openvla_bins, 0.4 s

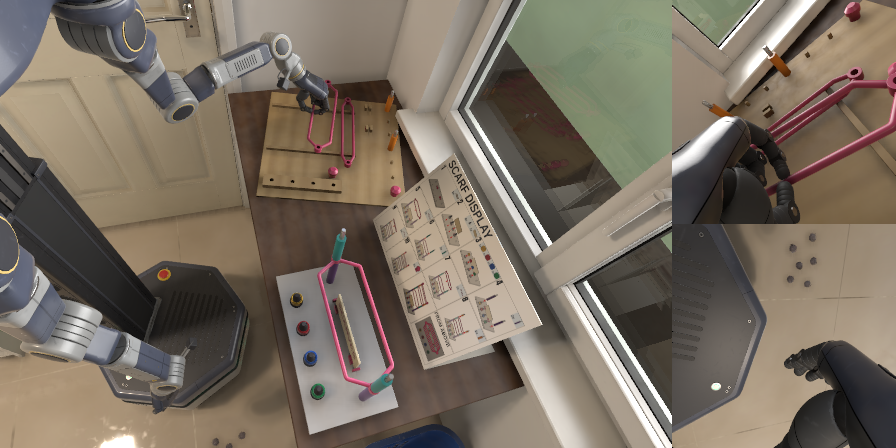R -520 447 1059, -86 9 50, 37 79 49, 96, tips 15 -12 123, 21 106 124, 4 106 125, -13 107 122, -28 104 102. L -70 -344 1181, -11 51 85, -99 -7 -9, 0, tips 18 -36 106, 20 -54 108, 6 -45 63, -10 -42 56, -22 -42 51. Base. Camera 1656, 12 -51 -85

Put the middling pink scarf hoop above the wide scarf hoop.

128 128 128 128 128 128 255 128 128 128 128 128 128 128 128 128 128 128 128 128 128 128 128 127 127 126 129 129 1 128 128 128 128 128 128 128 128 128 128 128 128 128 128 128 128 128 128
